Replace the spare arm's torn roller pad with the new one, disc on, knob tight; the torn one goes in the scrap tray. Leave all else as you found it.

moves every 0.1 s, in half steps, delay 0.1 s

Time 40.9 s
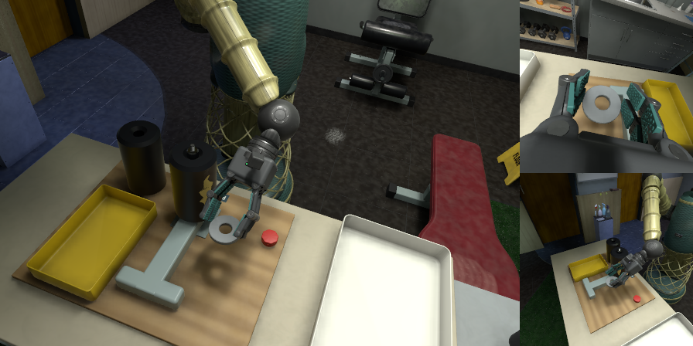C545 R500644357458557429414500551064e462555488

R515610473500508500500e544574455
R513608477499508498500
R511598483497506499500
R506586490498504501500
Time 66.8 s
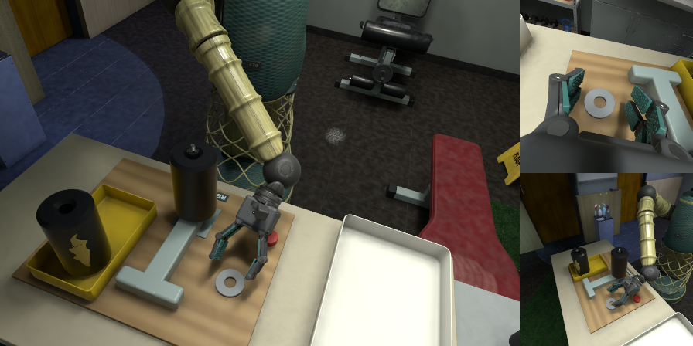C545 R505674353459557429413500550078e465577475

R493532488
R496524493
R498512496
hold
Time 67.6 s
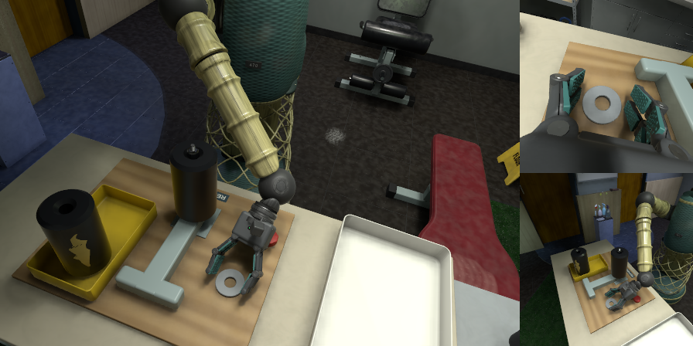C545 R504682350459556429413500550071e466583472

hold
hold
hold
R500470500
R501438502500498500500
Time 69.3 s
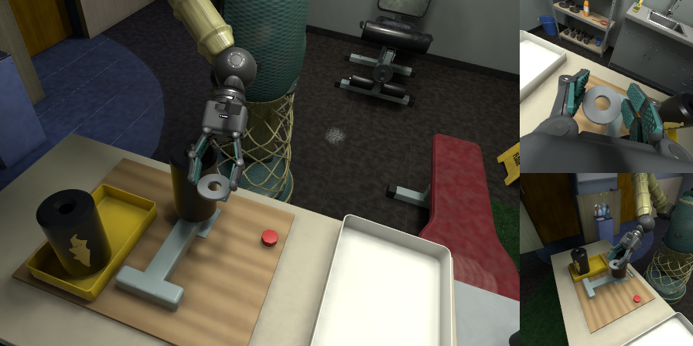C545 R492623373490556418401500512064e430542504

R456448581500478500500
R457456583503478501500
R463488570503482501500
R472520552502486499500
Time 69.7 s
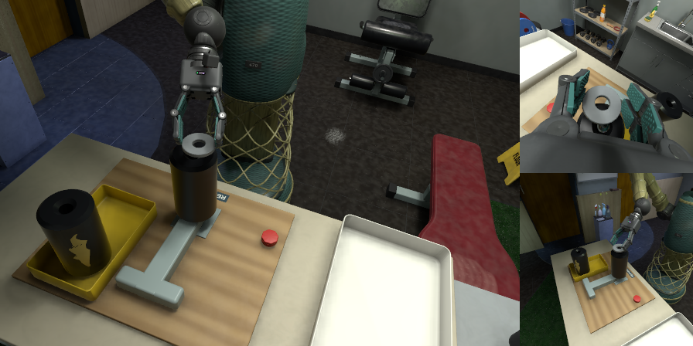C545 R483612391504556417400500496064e410536522

R486540524500492500500
R494542506
R500528500
R500512500
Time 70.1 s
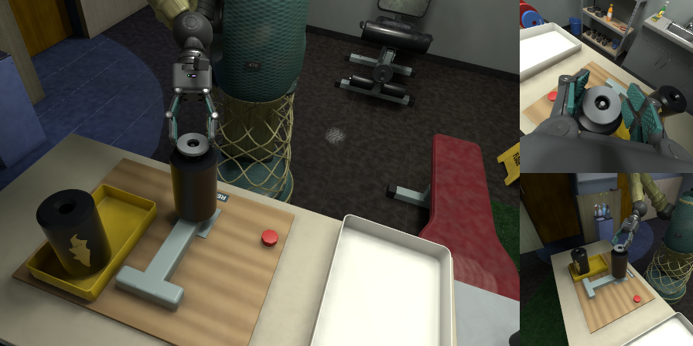C545 R480619396508556418400500490064e401539526

R500504500
R500504500
hold
hold
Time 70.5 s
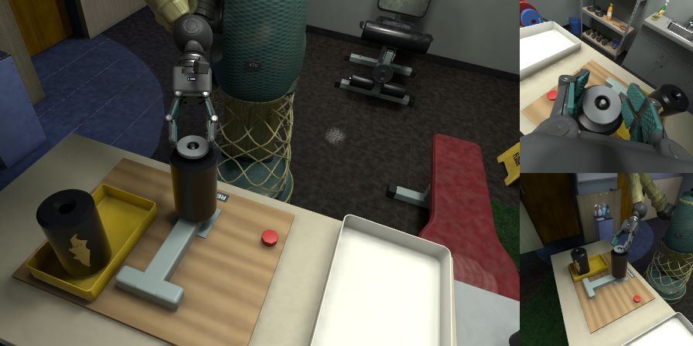C545 R480621396508556418400500491064e400540525

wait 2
R501502497
R501506497
R502508499
R501510502
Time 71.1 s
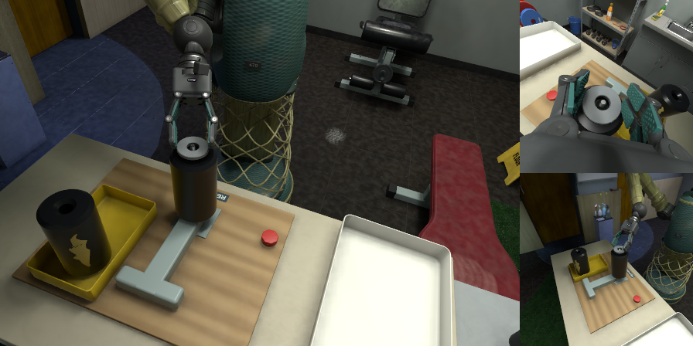C545 R480621395508556418400500491064e400540524

R501510502
R500498500
hold
hold
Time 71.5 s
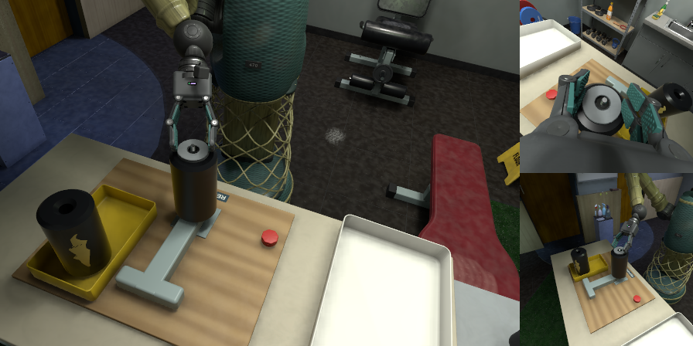C545 R480623395508556418400500491064e400541524

hold
hold
hold
hold
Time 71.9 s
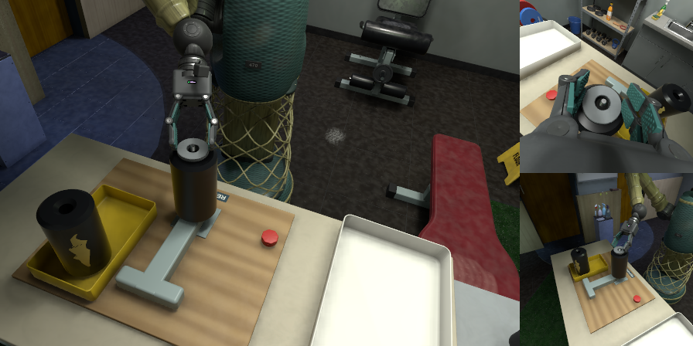C545 R480622395508556418400500491064e400540524

R501502502
R500504500
R500506500
R502508499
R503510501
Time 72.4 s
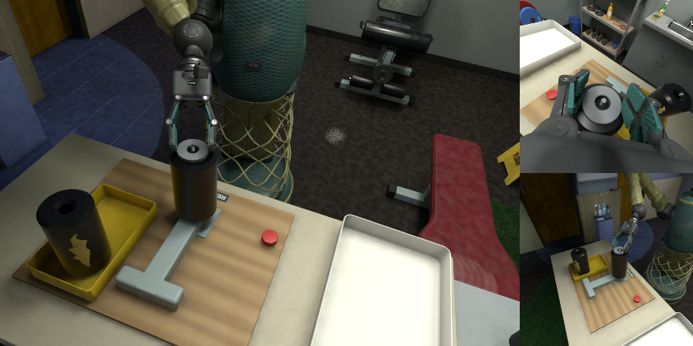C545 R479623396508556418400500491064e400541523

R501512502
R500500500
hold
hold
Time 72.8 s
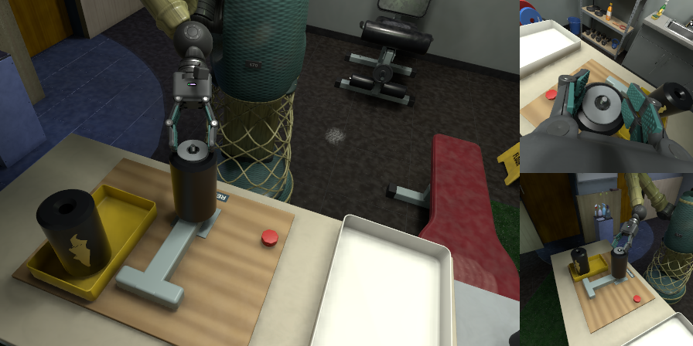C545 R479624396508556418400500491065e400541523

hold
hold
hold
R500498500500500500513
hold
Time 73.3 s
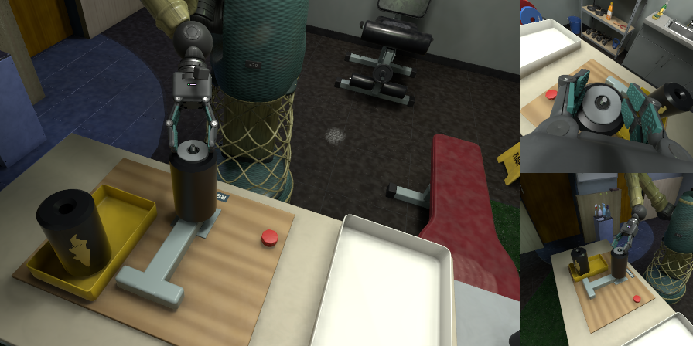C545 R480624396508556418400500491065e400541523

hold
hold
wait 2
R503472501503500501500
R508448498505498504497
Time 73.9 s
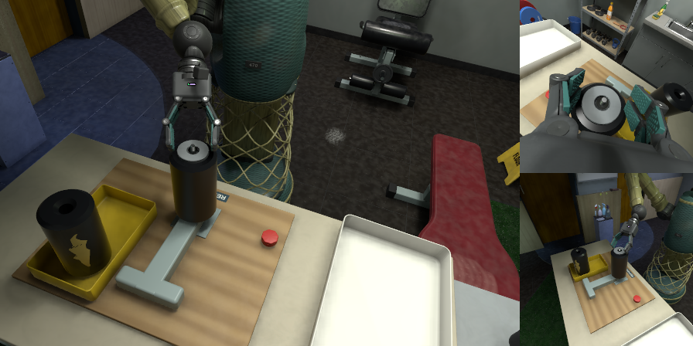C545 R479623395508556418400500491078e400541523

R527446494509492513500
R546466488518486520495
R557488480521484522500
R559506479521482522500
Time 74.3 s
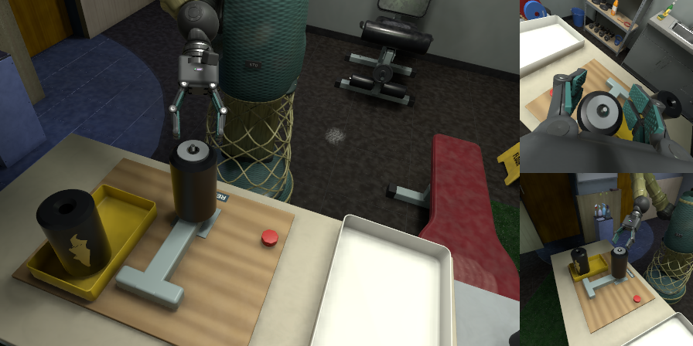C545 R484614394507563423401493485072e409534526

R557520483521480521500
R555522484521480521495
R551528485522480520500
R550532486521478518500
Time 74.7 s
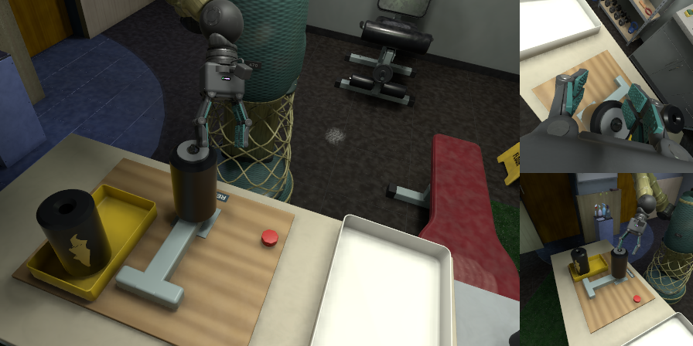C545 R497617390506576435407481469066e418537515

R544538485521476518500
R539544488520476516496
R537550489522476515500
R534552491522476515500
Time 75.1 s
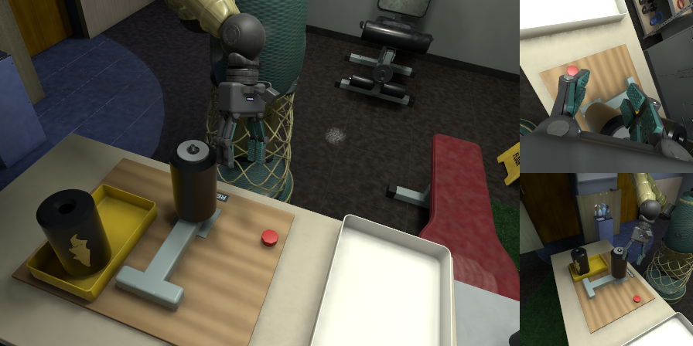C545 R506625387505586449417475450063e424546503

R534556491521476513500
R532558492521476513500
R532558492522474511500
R529558491522474511500
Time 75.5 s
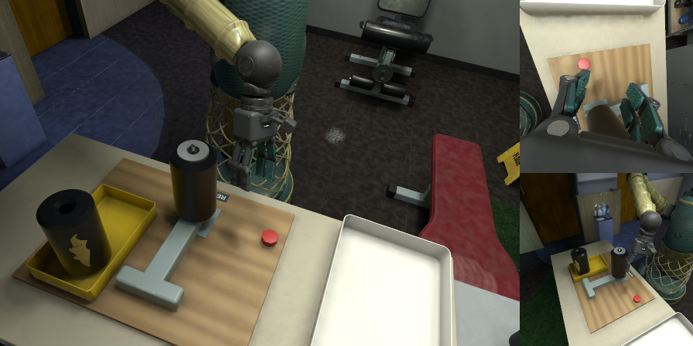C545 R514637385503594465430477432063e431557491

R529558491521474509500
R530558493523474508500
R530558493522474506500
R529560491522474506500
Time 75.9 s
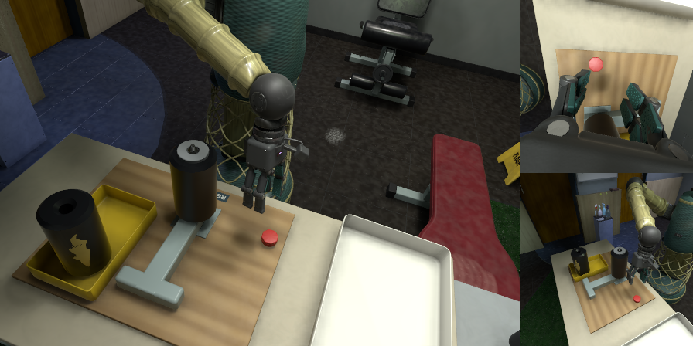C545 R520649383502598482447486416063e439569481

R526568493521474505500
R524574494518478504500
R514568497511486503500
R506554499505494502500
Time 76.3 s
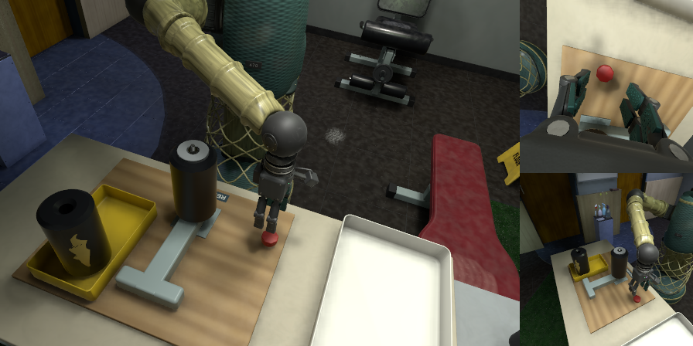C545 R526664382500600498464498407063e447584472

R502532499502498499500
R500514500
hold
hold
